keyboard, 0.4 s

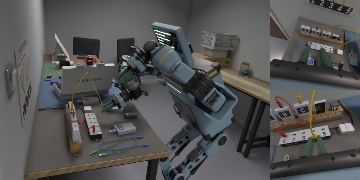R -127 546 1095, -81 52 -28, -34 -3 94, 15. L -38 323 989, -67 70 -25, -35 0 94, 30. Base. Camera 630, 3 35 93, 100 -9 0

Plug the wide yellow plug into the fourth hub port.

R> a57 f5 s24 k1 x15 L> d4 r1 s3
